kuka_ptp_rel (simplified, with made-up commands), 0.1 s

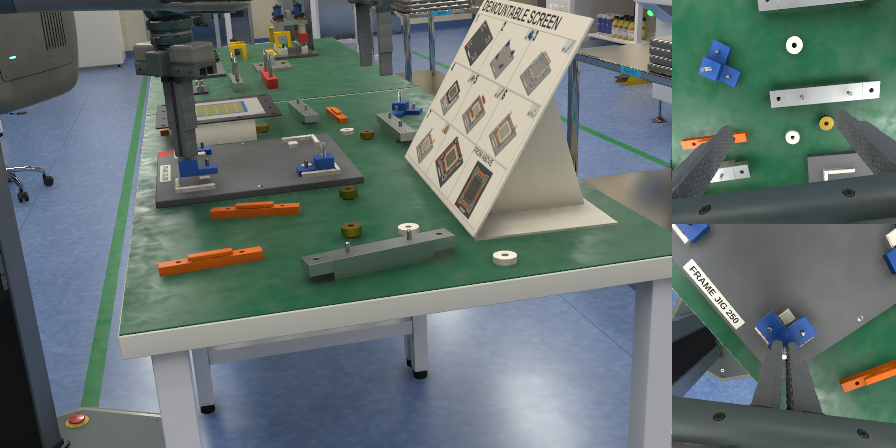R joints 89 -1 -96 129 -95 86 60, 307 83 76, -1 0 -100, 94 -33 -1, 6. L joints 93 77 -90 103 -89 92 -125, 518 532 130, 0 0 -100, 48 -87 0, 128. Torso joints 659. Base. Camera 896 -1096 385, -27 90 -33, 96 26 -7

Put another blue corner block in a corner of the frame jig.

R: PTP_REL {A1 -0.37, A2 0.05, A3 -0.44, A4 0.06, A5 -0.56, A6 -0.10, A7 0.06}
R: GRIP(0.0)
